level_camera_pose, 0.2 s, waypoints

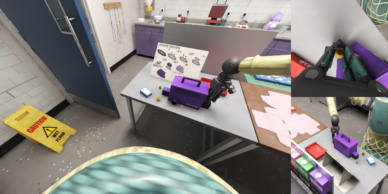R 434 473 440, 0 100 -1, -100 0 -1, 25. Base. Camera 1362, 0 73 69, 100 0 0
R608618360500600499400500499025 B500500500

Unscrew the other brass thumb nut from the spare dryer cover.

R608617360500600499401500485016
